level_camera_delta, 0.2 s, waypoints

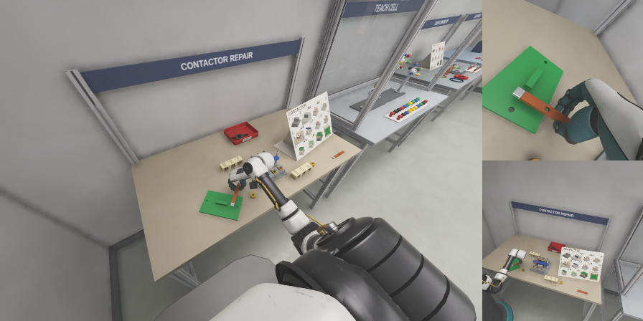R -19 658 447, 0 100 0, -97 0 24, 11, tips 15 34 124, 23 60 125, 6 60 125, -10 42 56, -22 42 51. Base. Head -32 46. Camera 709, 0 72 69, 100 0 0

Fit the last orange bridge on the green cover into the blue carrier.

R500499499500500500489t502520493i498489496m500490495r500501499l500500500 B500500500
